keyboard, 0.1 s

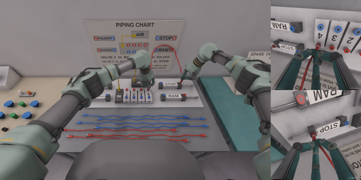R 332 558 574, -19 96 18, -68 -27 68, 0, tips 0 -2 143, 7 3 148, -7 3 147. L 87 559 510, 22 96 16, -78 27 -56, 0, tips 0 3 142, 6 -3 147, -7 -3 146. Base. Head 0 50. Camera 672, 0 77 64, 100 0 0

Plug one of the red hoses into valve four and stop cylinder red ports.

R> z42 L> z37
